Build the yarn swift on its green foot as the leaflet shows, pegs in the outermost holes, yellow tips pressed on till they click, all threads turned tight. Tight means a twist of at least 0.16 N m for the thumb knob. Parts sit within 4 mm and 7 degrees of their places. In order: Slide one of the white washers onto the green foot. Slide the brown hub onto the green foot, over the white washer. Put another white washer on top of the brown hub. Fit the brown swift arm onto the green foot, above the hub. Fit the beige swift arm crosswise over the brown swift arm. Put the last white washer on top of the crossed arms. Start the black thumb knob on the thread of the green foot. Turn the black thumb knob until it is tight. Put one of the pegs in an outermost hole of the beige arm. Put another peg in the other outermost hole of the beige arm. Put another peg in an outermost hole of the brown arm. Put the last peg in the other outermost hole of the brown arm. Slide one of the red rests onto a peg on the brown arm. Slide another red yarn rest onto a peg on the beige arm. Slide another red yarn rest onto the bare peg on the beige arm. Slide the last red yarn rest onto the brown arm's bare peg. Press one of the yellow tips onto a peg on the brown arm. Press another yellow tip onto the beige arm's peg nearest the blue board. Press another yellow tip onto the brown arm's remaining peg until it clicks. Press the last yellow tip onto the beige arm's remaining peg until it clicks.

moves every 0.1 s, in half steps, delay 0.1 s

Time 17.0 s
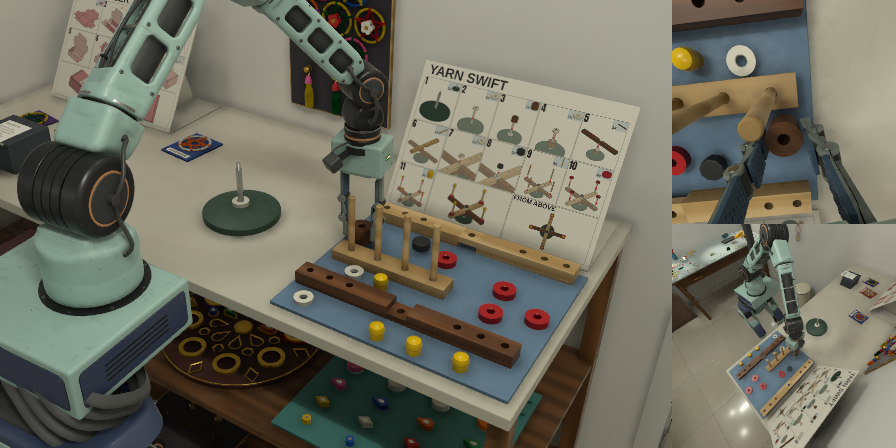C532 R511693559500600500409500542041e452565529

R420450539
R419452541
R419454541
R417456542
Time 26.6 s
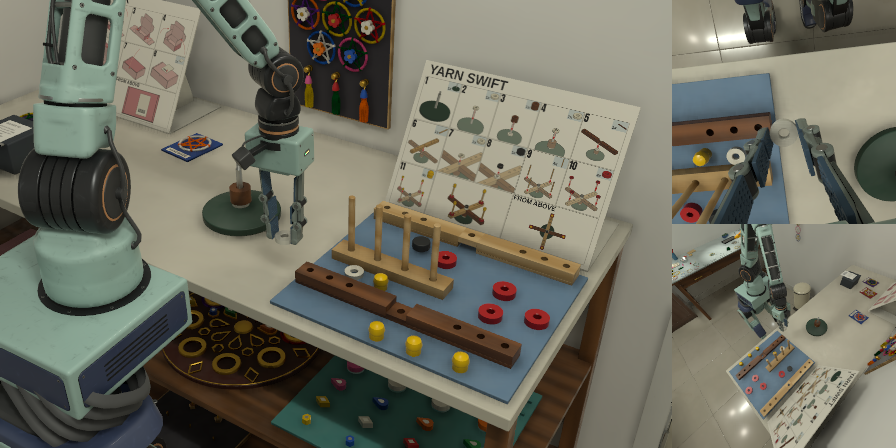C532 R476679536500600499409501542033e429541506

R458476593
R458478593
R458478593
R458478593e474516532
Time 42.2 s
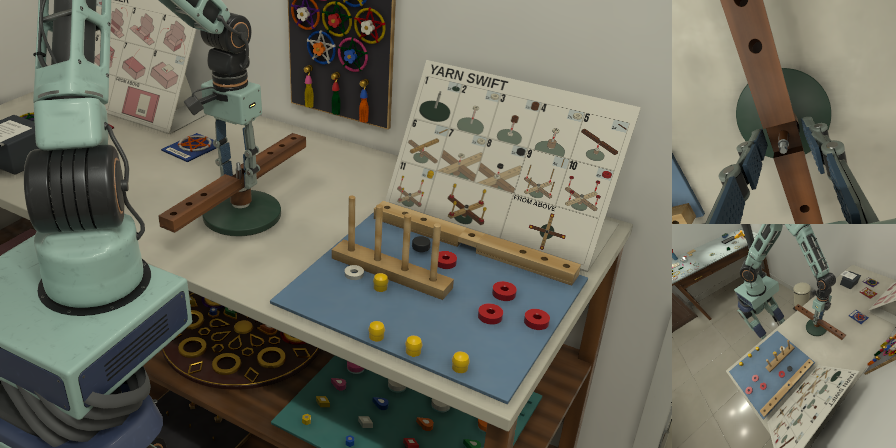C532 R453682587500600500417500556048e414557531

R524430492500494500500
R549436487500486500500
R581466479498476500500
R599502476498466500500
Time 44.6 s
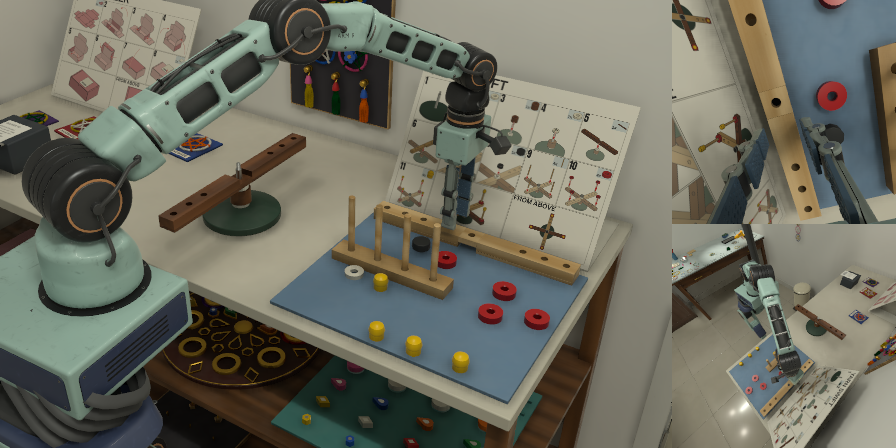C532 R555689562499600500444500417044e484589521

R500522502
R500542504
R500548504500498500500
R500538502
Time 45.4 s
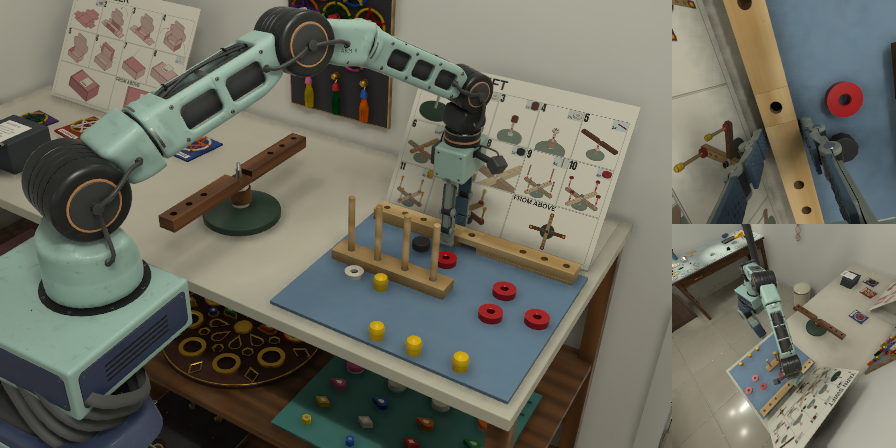C532 R555699563500600500444500417044e485594522

R500500500
R500500500500500500483
hold
hold
hold
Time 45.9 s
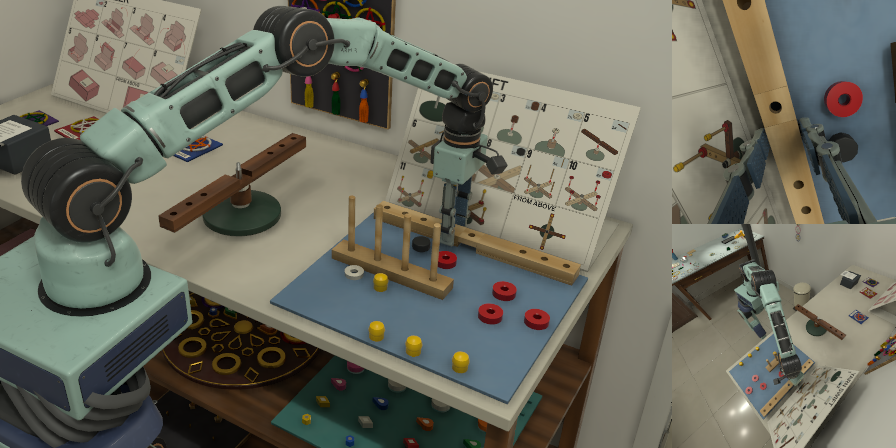C532 R555699562500600500444500417036e485594522

hold
hold
hold
hold
R500474500
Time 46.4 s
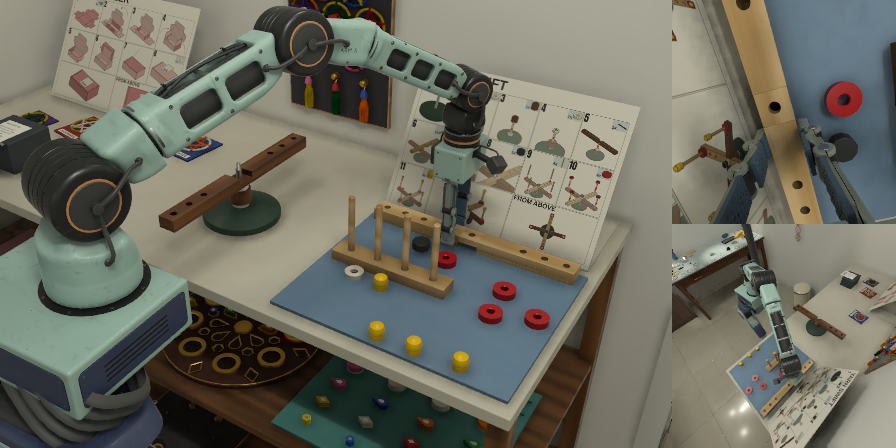C532 R555698563500600500444500417035e485594522

R494448502
R470426508e464440506
R441424516e445422510
R417432525
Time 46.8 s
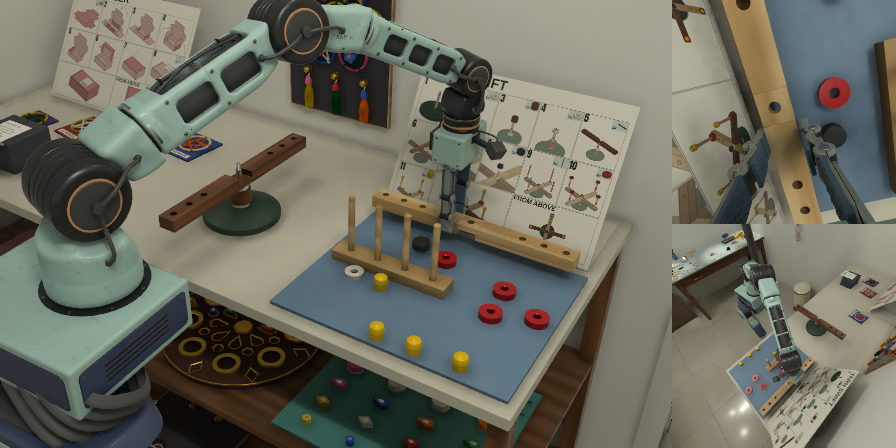C532 R552690563499600501444500417035e482587522

R406448526
R400460529
R398466529
R396470529
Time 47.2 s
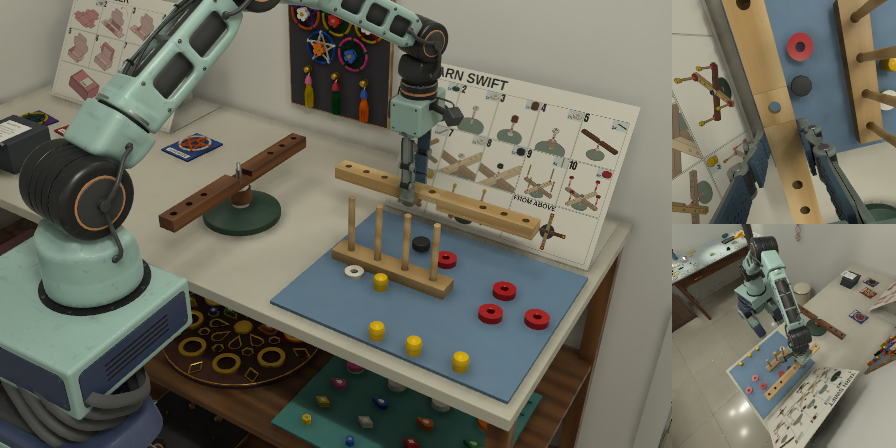C532 R533678569500600501444501417035e467570523

R396470529
R398472529
R398472531
R398472531
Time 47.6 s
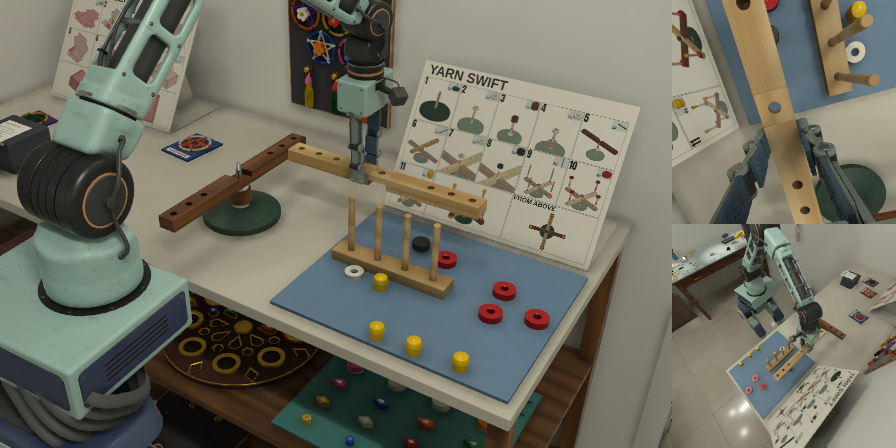C532 R510671574500600500444500417035e454559522

R396470529e438470496
R396470529
R398472529
R400474529
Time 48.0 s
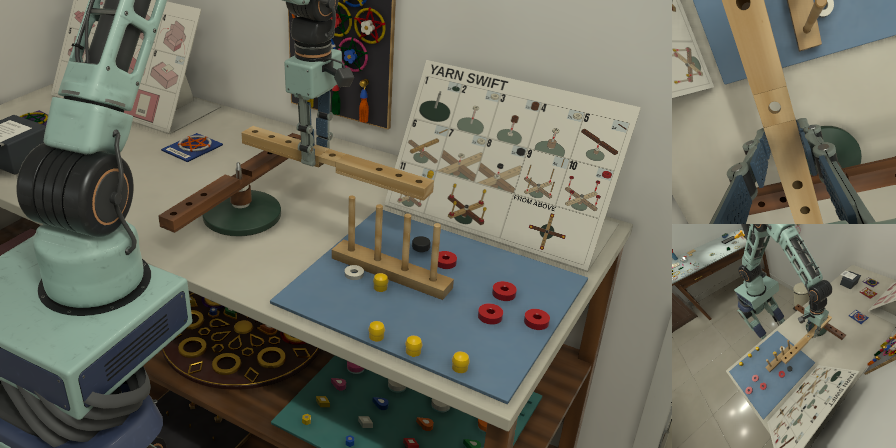C532 R487665581500600500444500417035e440552521

R396476529
R392478531500500500500
R394486531
R398506529
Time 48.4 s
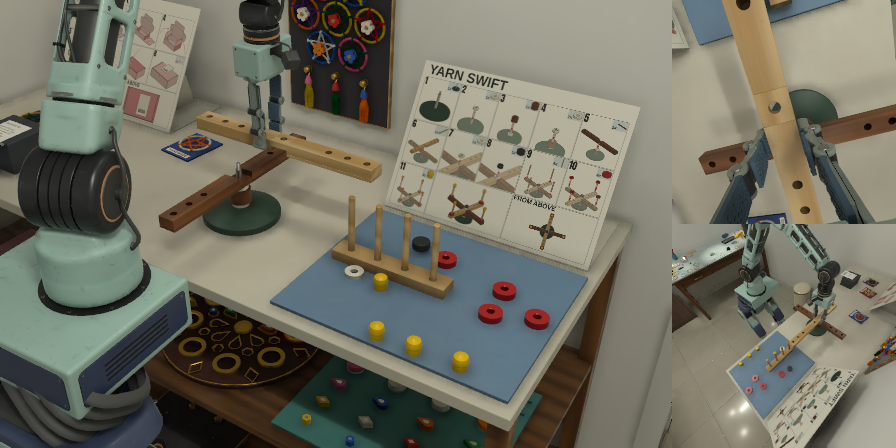C532 R465660587500600500444500417035e430548518

R407528526500500502500
R439542518
R472546508
R494530502
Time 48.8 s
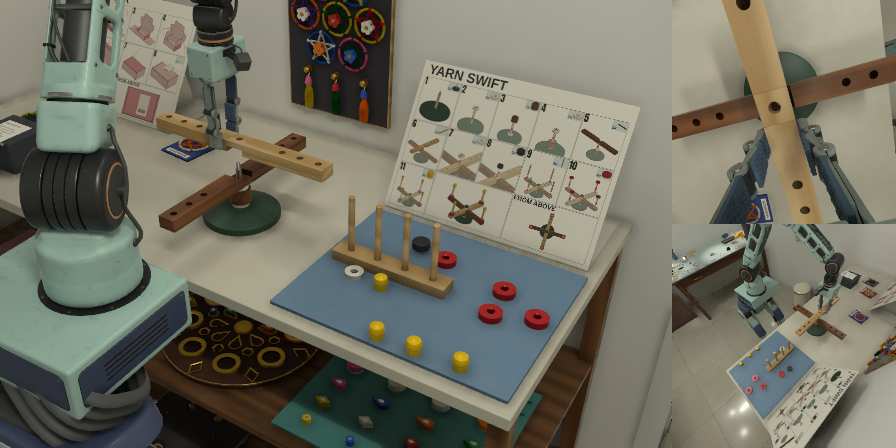C532 R446665592500600500444500417035e424549521

R500510500
R500498498
hold
hold
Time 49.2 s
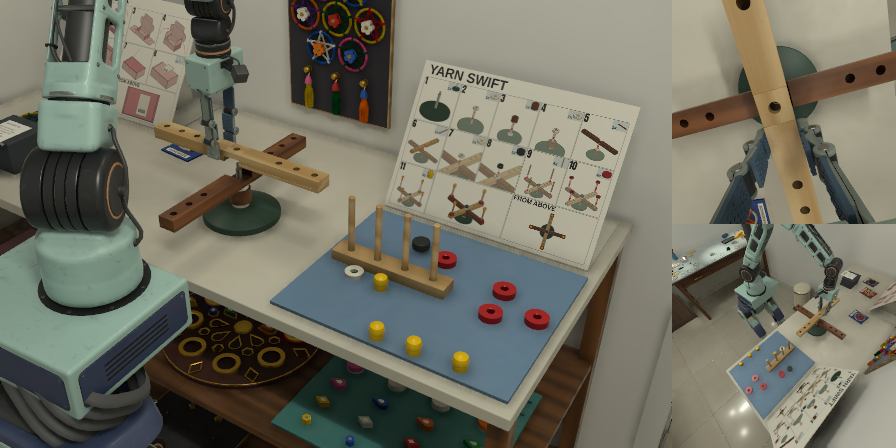C532 R445669592500600500444500417035e424550522

R500502500
R500506498
R500508498
R500510498
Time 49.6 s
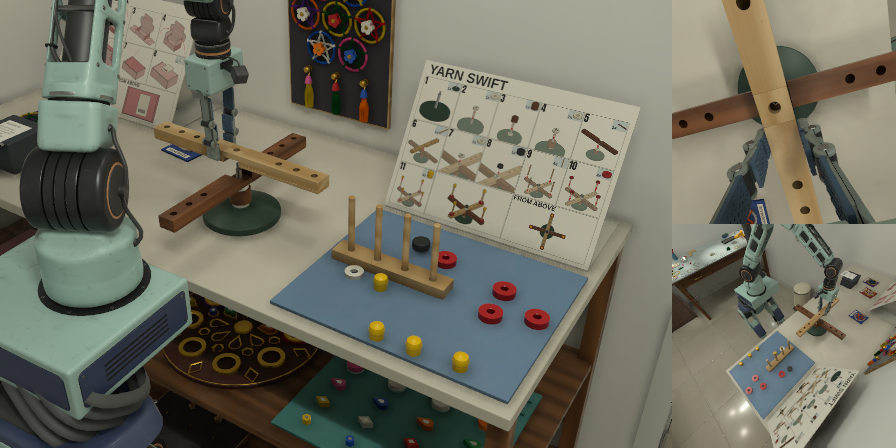C532 R445670592500600500444500417035e424550523

R500510500e493504509
R500510500
R500510500
R502510500
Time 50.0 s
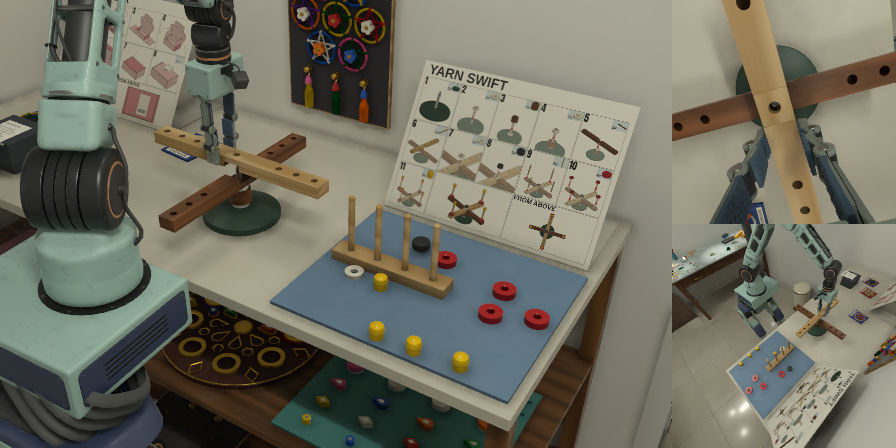C532 R445672592500600500444500417035e423551524

R500510500
R500510500
R500510500
R500510500
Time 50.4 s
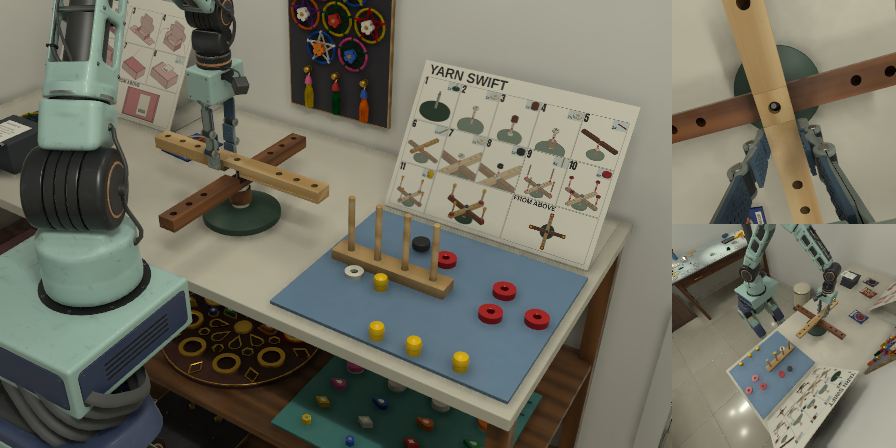C532 R445675592500600500444500417035e424552525

R500510500
R500510500
R500510500
R500510500
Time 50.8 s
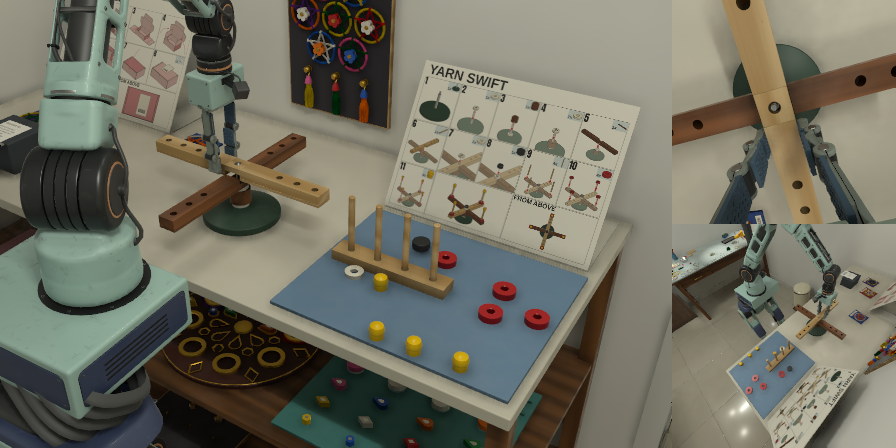C532 R445677592500600500444500417035e424553526

R500510500
R500510500
R500510498
R500510498
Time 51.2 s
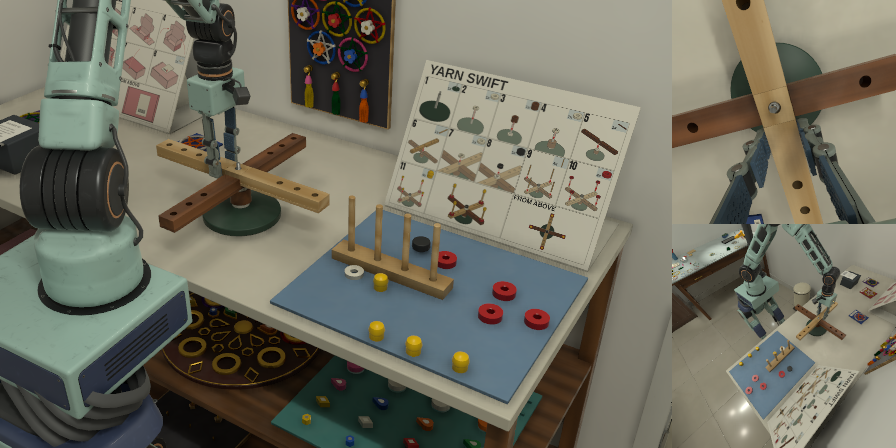C532 R445680592500600500444500417035e424554528

R500510500
R500510500
R500506500
hold
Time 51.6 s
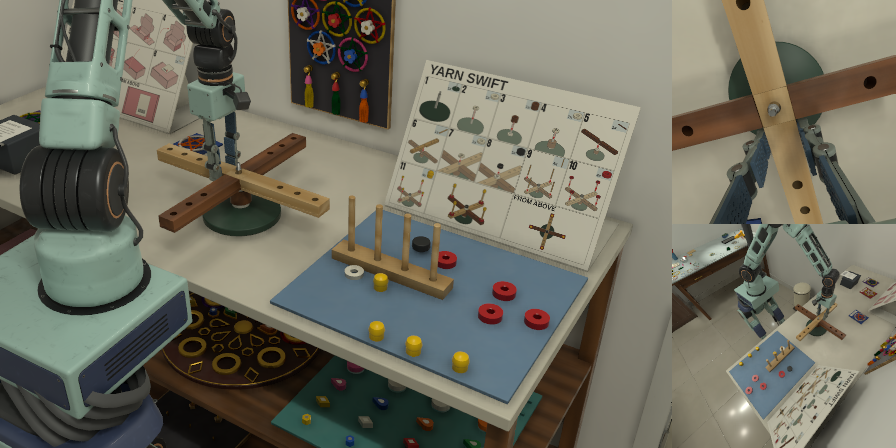C532 R445682592500600500444500417035e424555529

hold
R500500500
R500500500500500500500
hold
hold
R500498500
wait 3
R500500500500500500513
hold
hold
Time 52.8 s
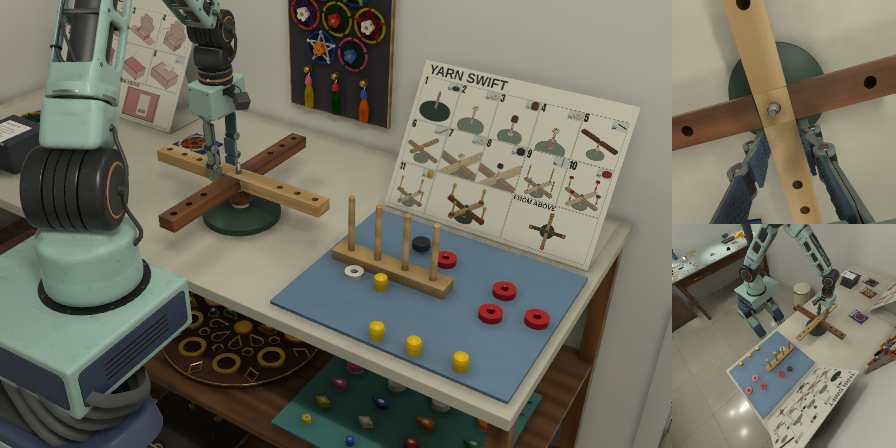C532 R445682592500600500444500417036e424555529

hold
hold
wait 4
R502500500
hold
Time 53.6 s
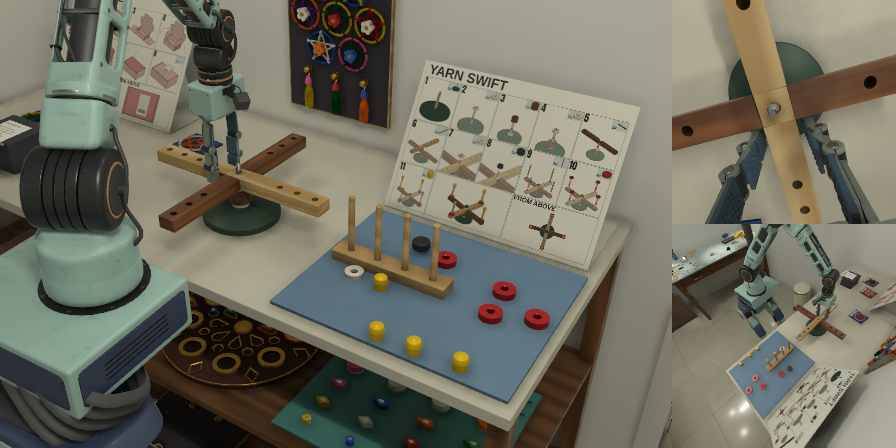C532 R445682592500600500444500417048e424555529

hold
hold
R498478500
R500452494500500500497
R508430473500504500500
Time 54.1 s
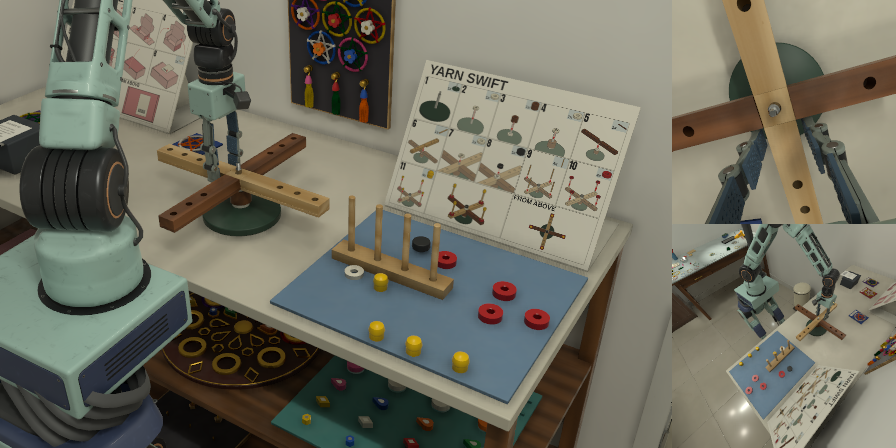C532 R445680592500600500444500417048e424554528

R519426451500510500500
R533450426500526500500
R544484409500540500500
R552508404498550500500
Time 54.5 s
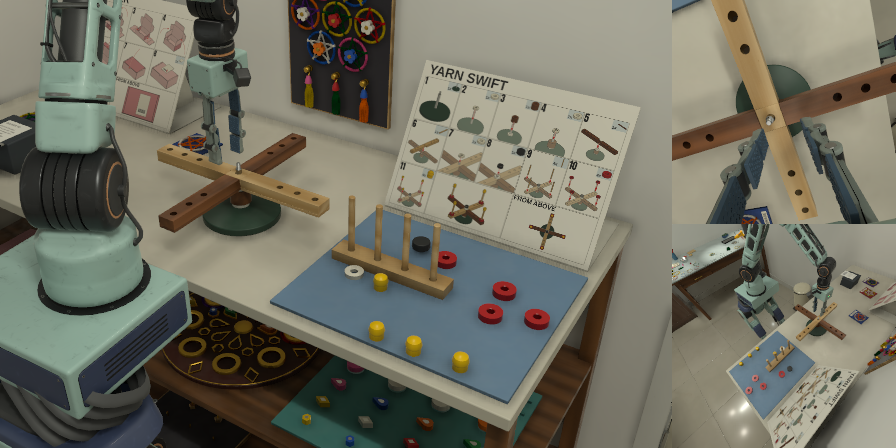C532 R449667582500600501436501423045e424545515

R554518408498556502500
R561524414498560500500
R565524420498560500500
R567524427500562500500
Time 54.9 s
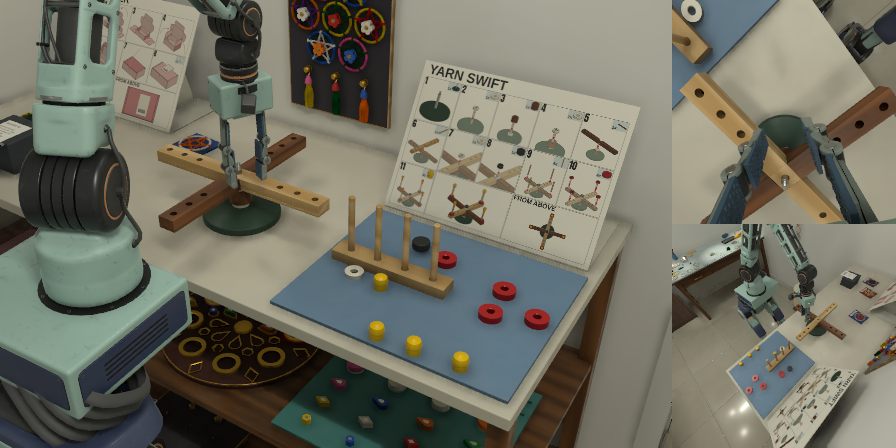C532 R461670562500600500411500454045e427541507

R572522433500562500500e516504505
R578524437498560500500
R582524443498560500500
R591526448500560498500
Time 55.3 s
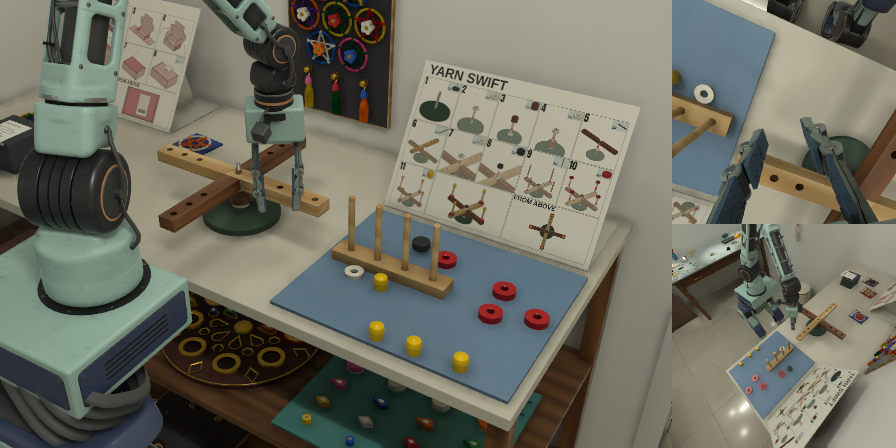C532 R477675548499600500400499499045e431542507

R595526456500556498500
R598532464498552498500
R594540470498544500500
R571544479500530500500
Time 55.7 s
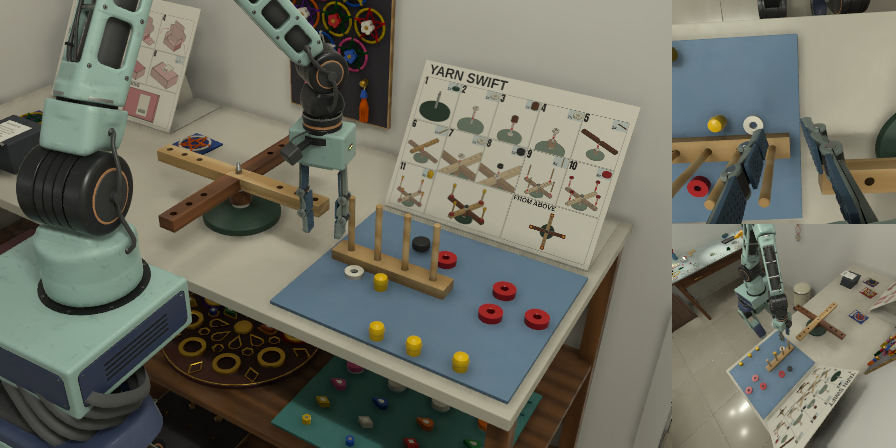C532 R497681538500600500409500541045e442548514

R541540489502514498500
R516524499
R504510502500500498500
hold
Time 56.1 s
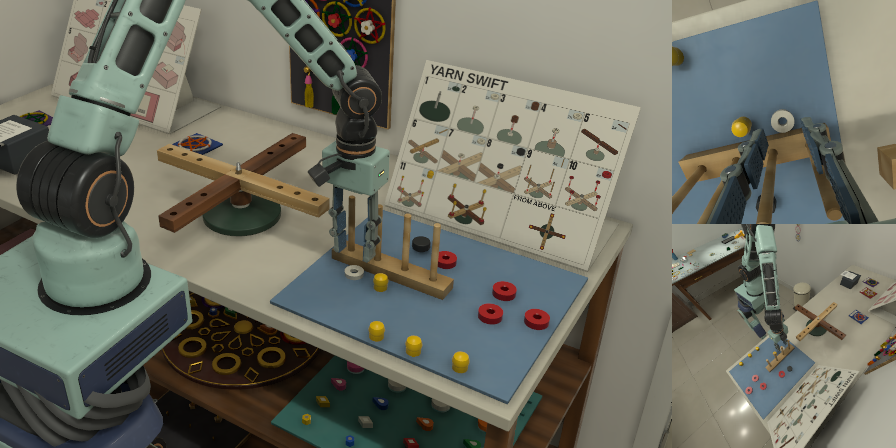C532 R508689535499600500416499554045e451555518

hold
R498520496
R496542494
R498548496e517524519
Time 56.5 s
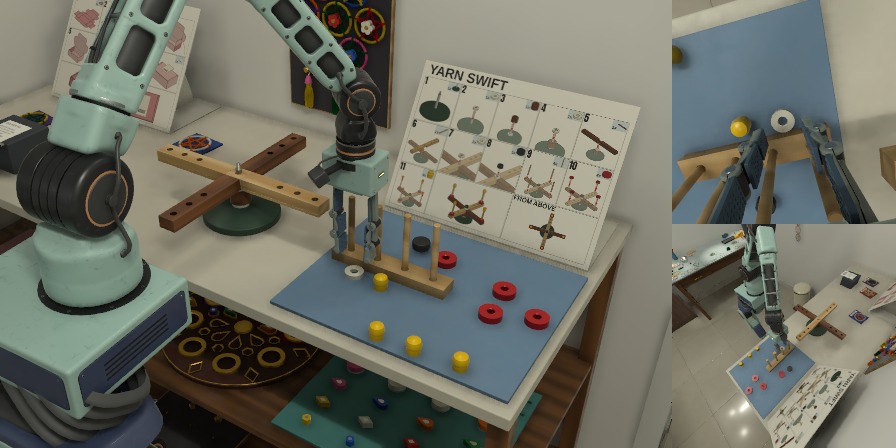C532 R507691535500600500416500554045e452555519

R498540500
R500522500
hold
R500500500
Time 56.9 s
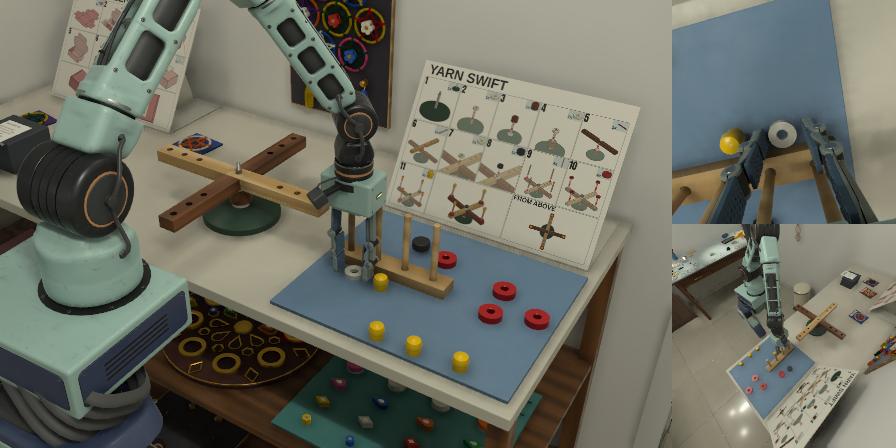C532 R507699535500600500416500554045e455560522

R500500500500500500483
hold
hold
hold
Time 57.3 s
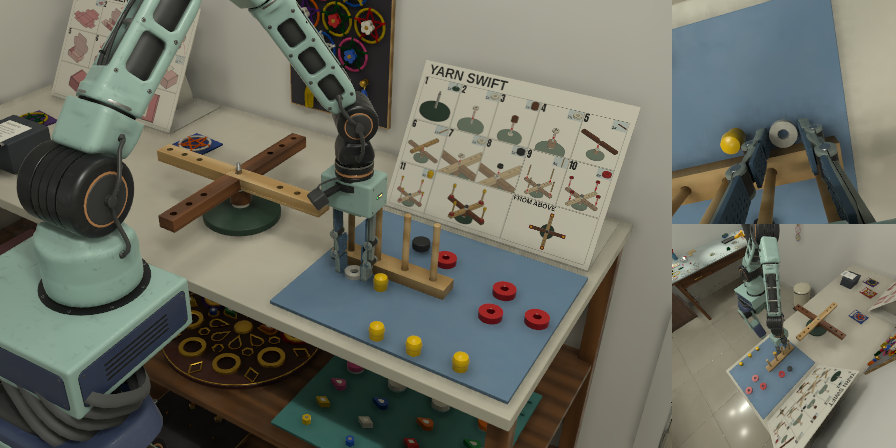C532 R507699535500600500416500554034e455560522

hold
hold
R494478500
R484454503
R460440509
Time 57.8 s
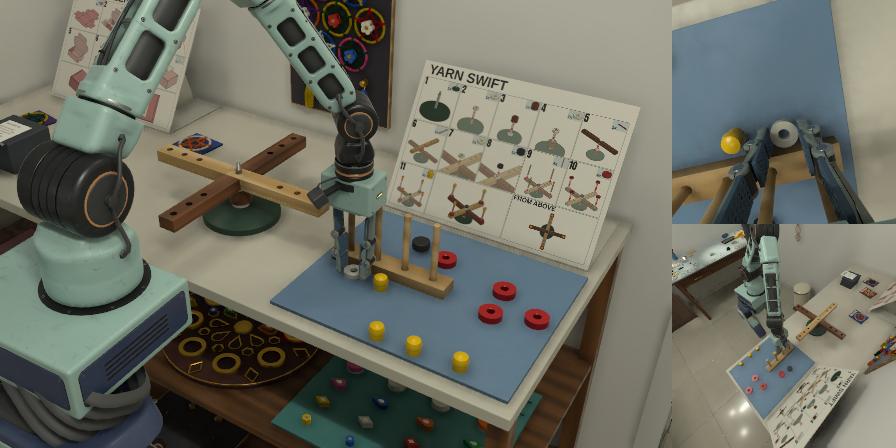C532 R507698535500600500416500554033e454559521

R433442516
R417446525
R410454532
R411462542
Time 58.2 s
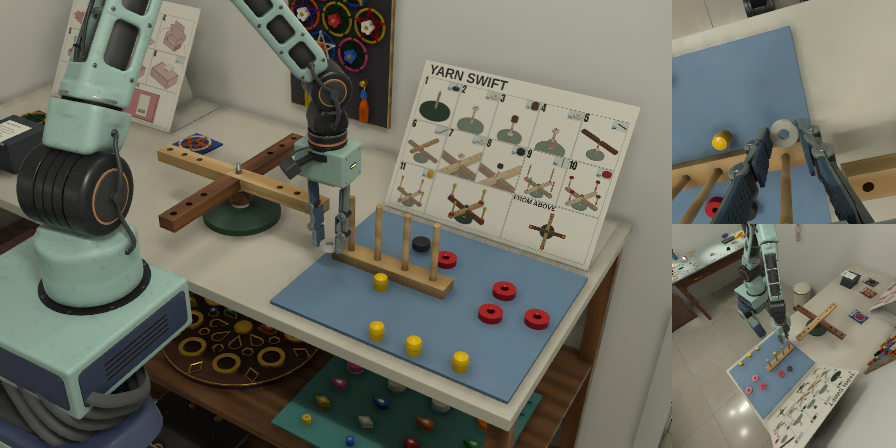C532 R494685538501600500416500554033e441549516

R415468550
R420470559
R426472567
R431472577e456500507
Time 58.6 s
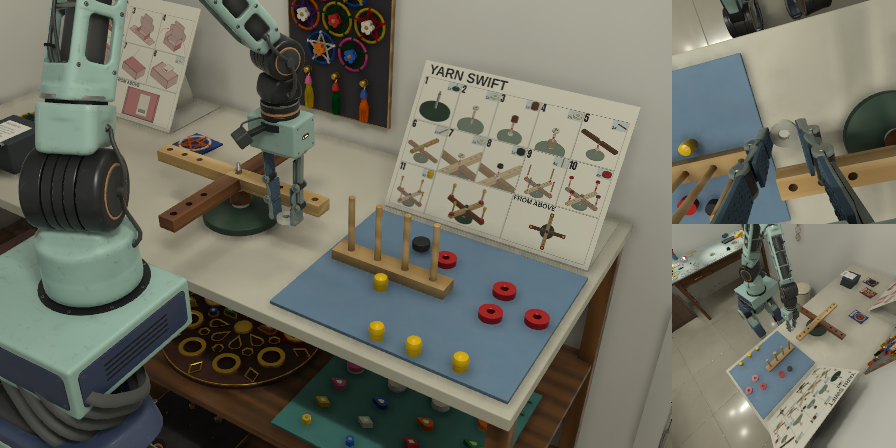C532 R476677548501600500416501554033e427544512

R437474582e461504513
R445476586e469510520
R452478587e474514526
R456480593e478520533
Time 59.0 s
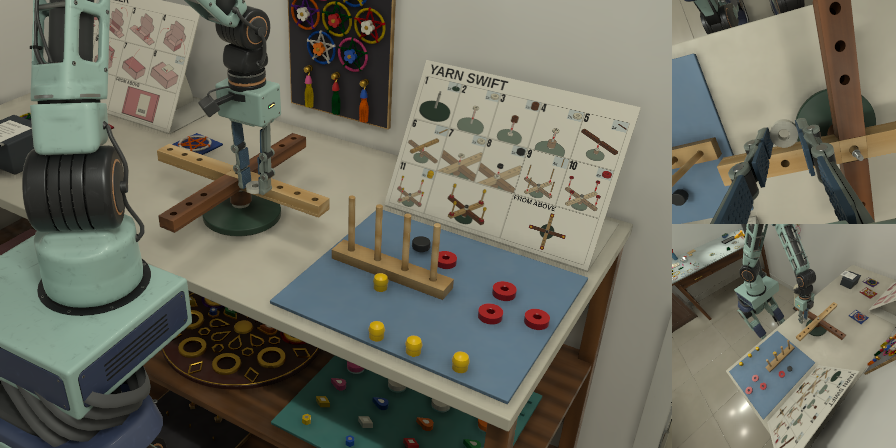C532 R462672565500600499416501554033e419545514

R462486593e483524539
R475498572e488524537
R485510547
R493510522
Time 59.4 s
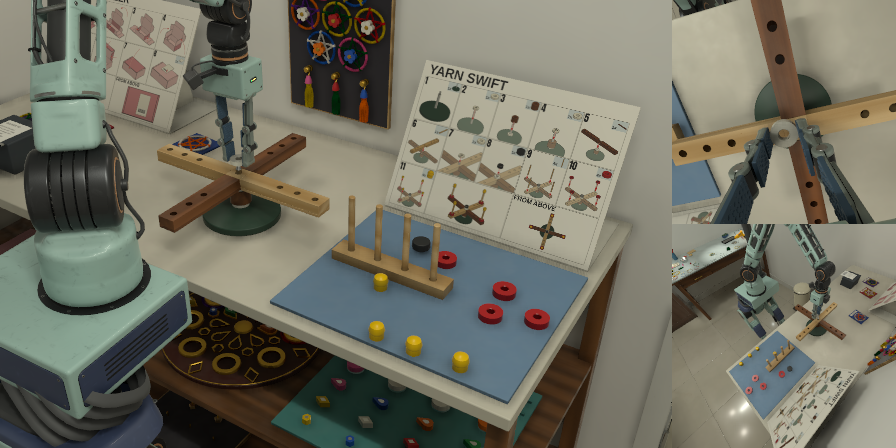C532 R454669584500600499416501554033e415550523

hold
hold
R500498500502500500500
R500500500
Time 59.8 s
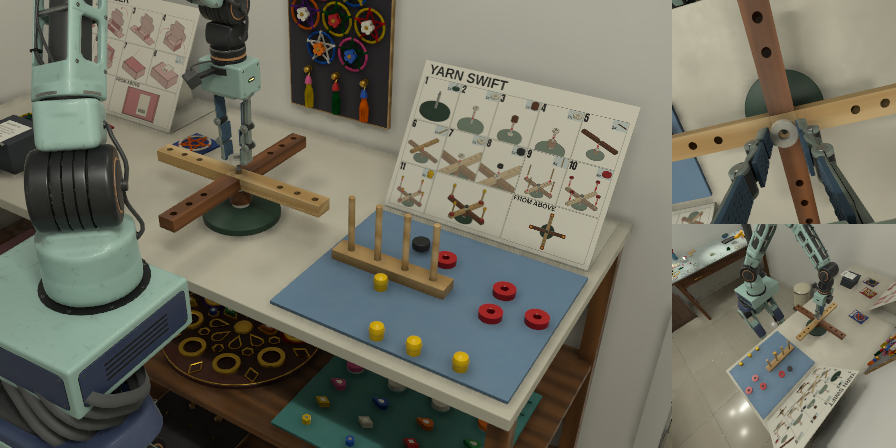C532 R453670586500600499416500553033e414551525

hold
hold
R500502500
R500504502
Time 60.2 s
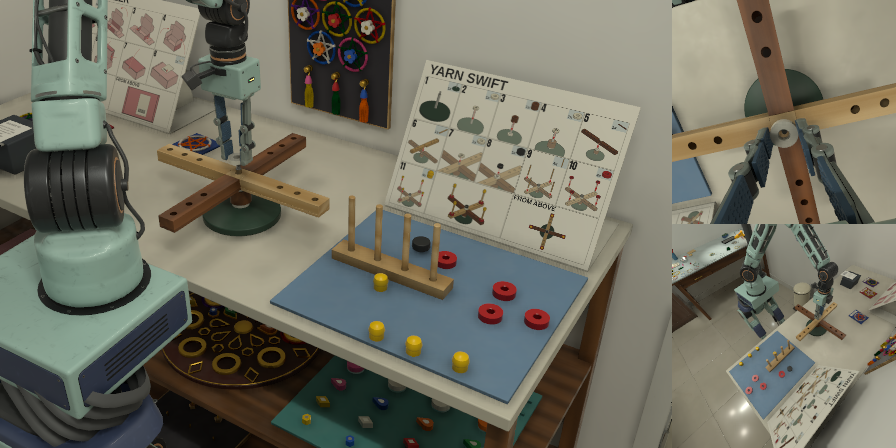C532 R453670586500600500416500553033e414551524

R500508502
R500512500
R500512500
R500512500
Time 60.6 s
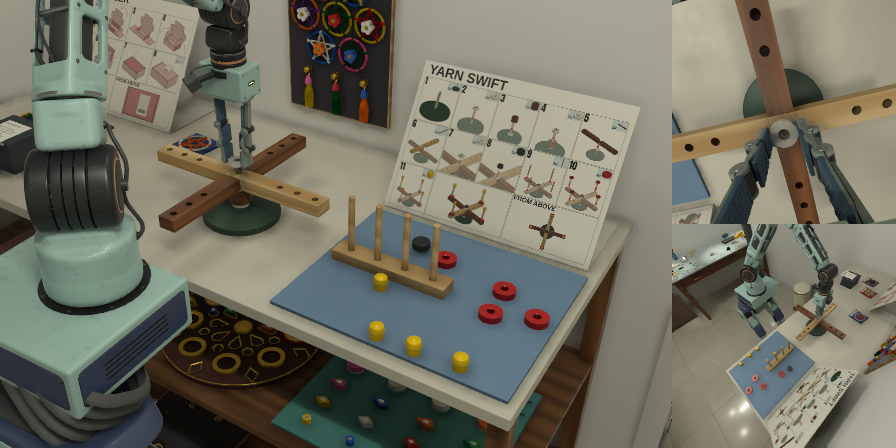C532 R453672587500600500416500553033e415552525

R500512500
R500512500
R500512500
R500512500
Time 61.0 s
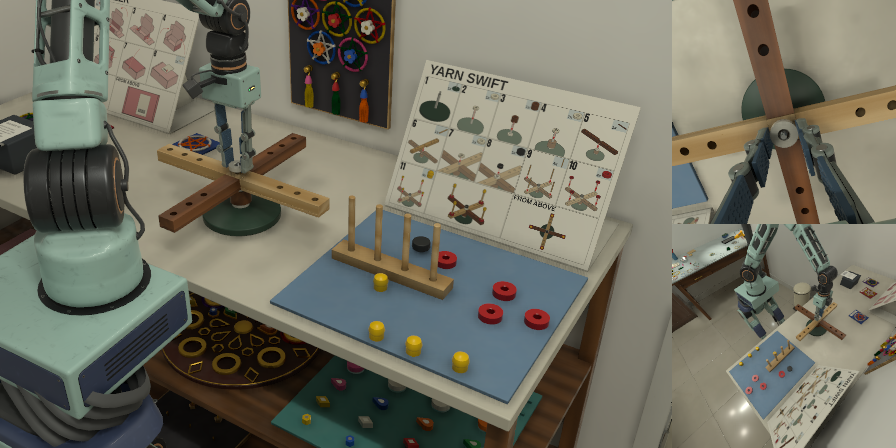C532 R453675587500600500416500554033e415553527

R500512500
R498512500
hold
hold
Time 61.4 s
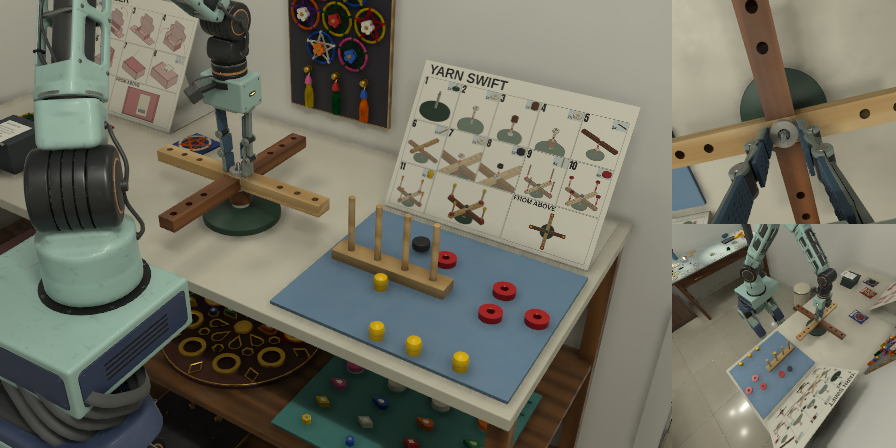C532 R453677587500600500416500554033e415554528

hold
R498502498500500500513
hold
R500500500
hold
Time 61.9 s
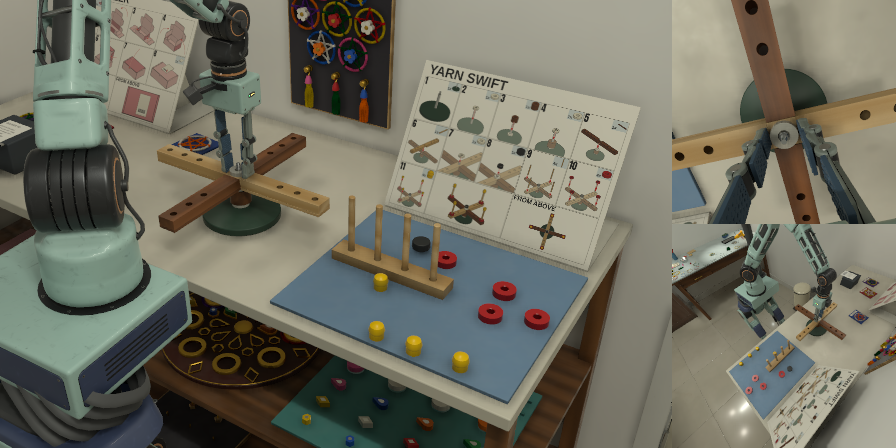C532 R453677586500600500416500554042e415554528

hold
hold
R504476500
R512452495
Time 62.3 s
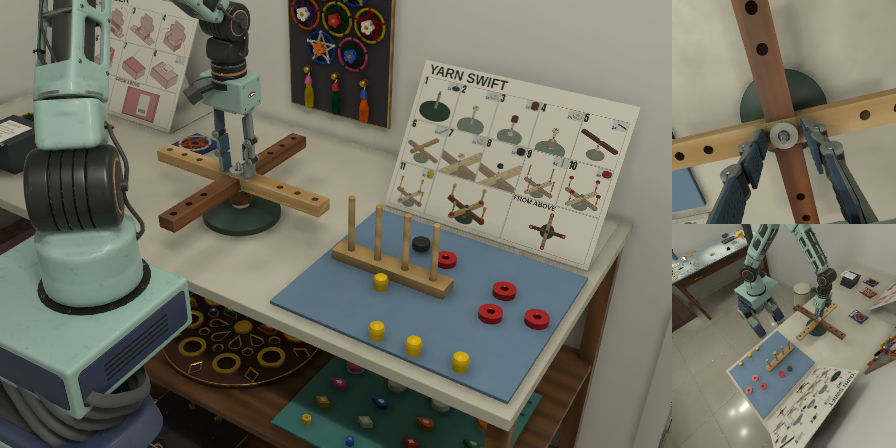C532 R453677586500600500416500554046e415554528

R539444483500498500500
R570454471500494500500
R592474464500488500500
R600492459498484500500
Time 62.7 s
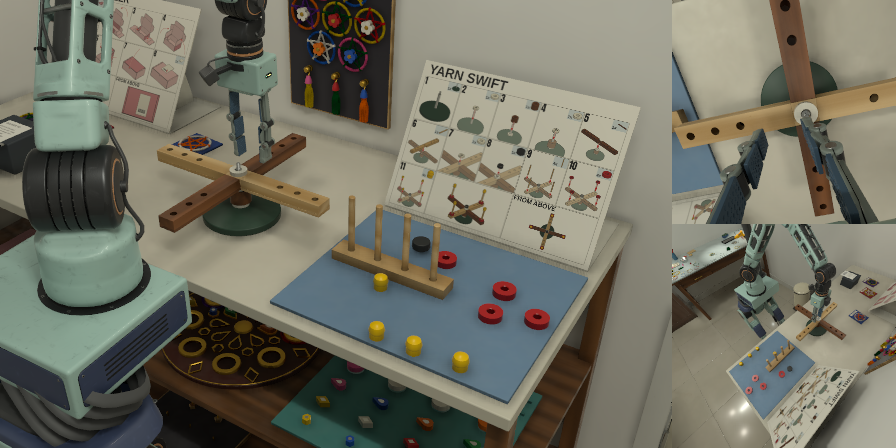C532 R463666583500600501414500551046e418550522

R600508461498482500500e547510509
R600514461500482500500e549514511
R598518462500480500500
R600520459500478498500
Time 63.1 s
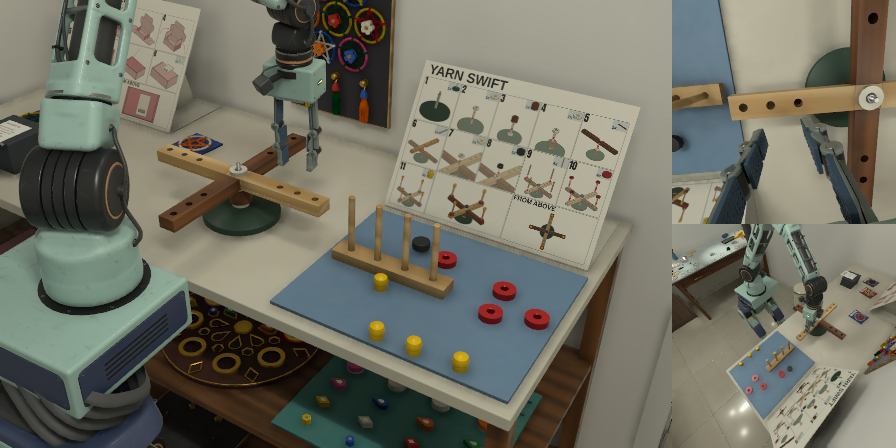C532 R485668574499600500408499539046e429551523

R598522462500478498500
R600520459500478498500
R598520462500478500500
R598522462500478498500
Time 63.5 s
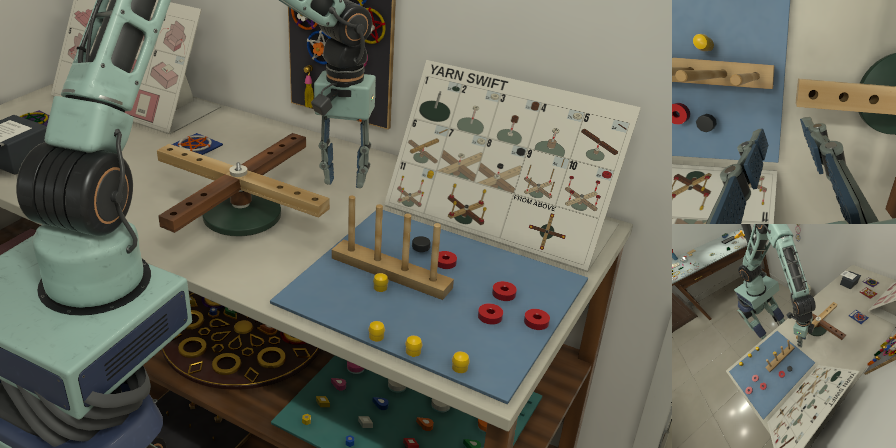C532 R506672566500600500403500523046e443555524

R596526462500480498500e562534504
R594530462500482498500e564540502
R590540464500484500500e566544500
R584548466500486500500
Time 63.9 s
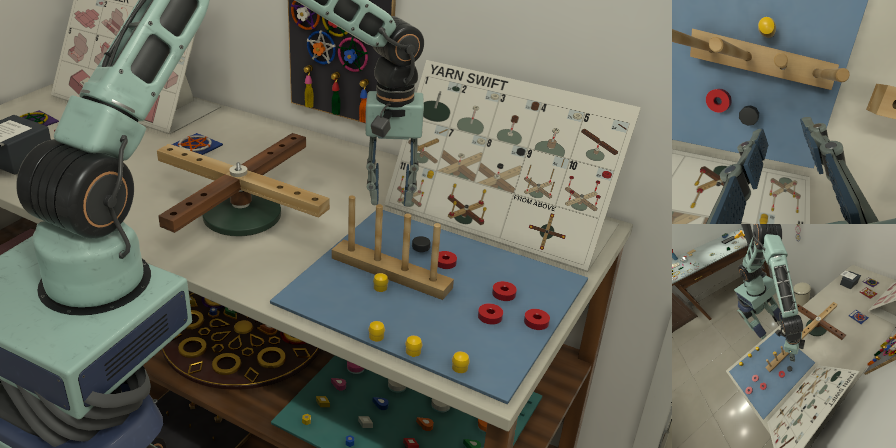C532 R527678558499600500400500508046e457563524

R559550476500492498500
R529546488
R510526497
R504508500
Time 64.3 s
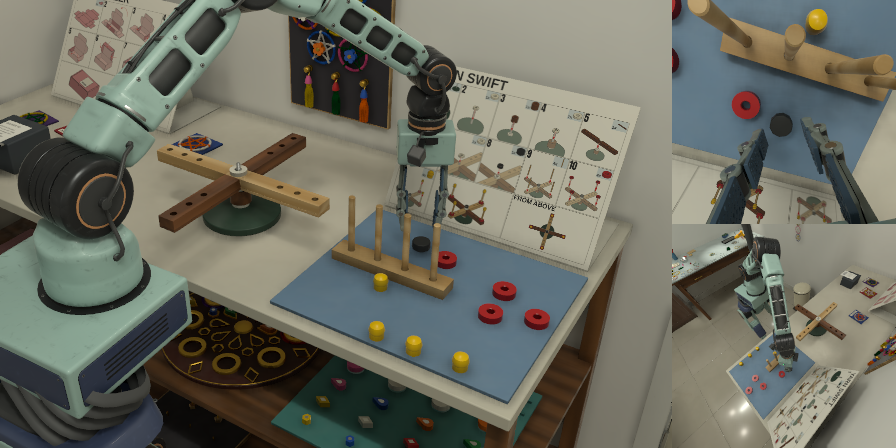C532 R538688554499600500400499503046e469572525

hold
hold
R502522502
R502542502
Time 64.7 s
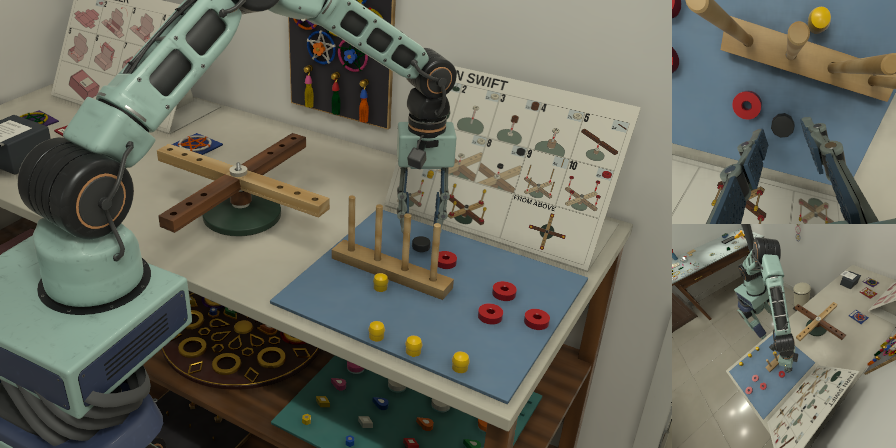C532 R538689554500600500400500503046e469573525

R502548502
R500540500
R500524500
hold
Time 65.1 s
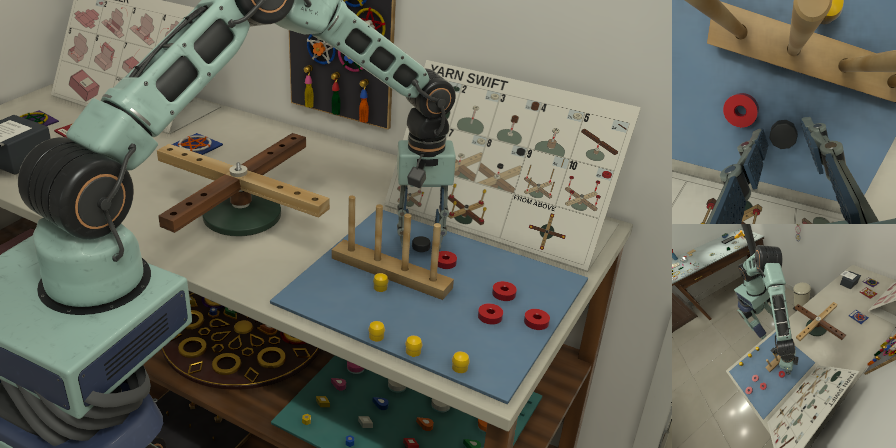C532 R539698554500600500400500503046e472578527

hold
R500498500500500500482
hold
hold
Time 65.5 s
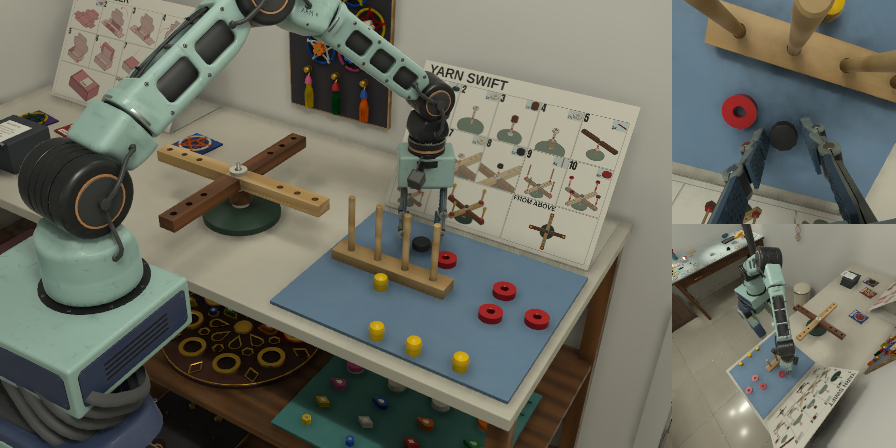C532 R539698554500600500400500503038e472578527

hold
hold
hold
R498476502
R494450502
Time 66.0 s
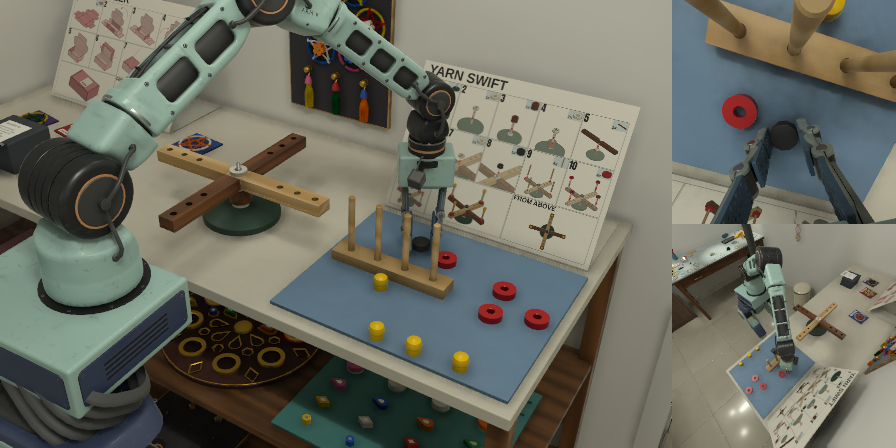C532 R539698554500600500400500503033e472578527

R478424507500498500500
R463416514500490500500
R441420524500466500500e445442488
R424436531500438500500
